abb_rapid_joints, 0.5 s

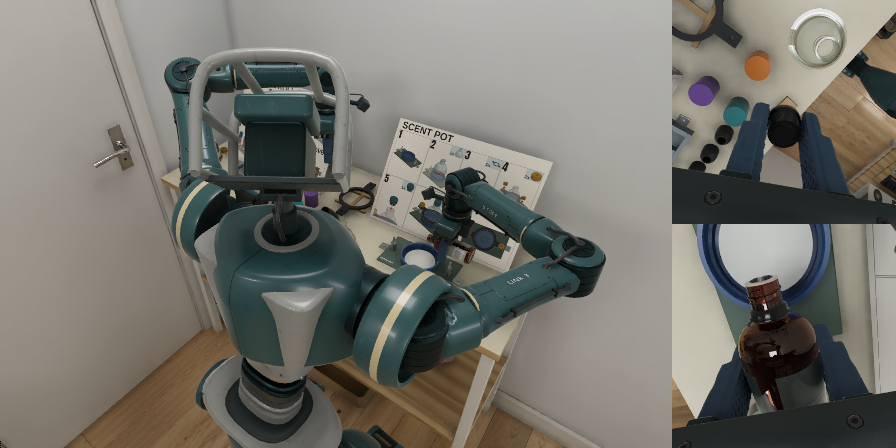R joints 91 31 -94 97 -89 85 -26, 466 -99 79, 0 3 -100, 100 3 0, 44. L joints 141 46 -126 104 125 -87 163, 419 230 261, -1 -2 -100, -90 -44 2, 24. Torso joints 387. Base. Camera -338 -396 855, 60 48 -64, 62 -79 -2
T_ROB_R: MoveAbsJ [90.7,31.0,-93.7,97.0,-88.9,84.9,-25.9], vmax, fine, tool0;
T_ROB_R: g_MoveTo 43.9;
T_ROB_L: MoveAbsJ [141.2,45.7,-125.7,103.9,124.6,-87.0,162.6], vmax, fine, tool0;
T_ROB_L: g_MoveTo 24.0;
Set_torso [386.9];
Set_base [0.0,0.0,0.0];

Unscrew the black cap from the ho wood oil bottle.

T_ROB_R: MoveAbsJ [95.4,15.2,-102.7,88.1,-92.4,101.9,-20.1], vmax, fine, tool0;
T_ROB_R: g_MoveTo 35.6;
T_ROB_L: g_MoveTo 14.7;
Set_base [-0.1,-0.1,0.0];
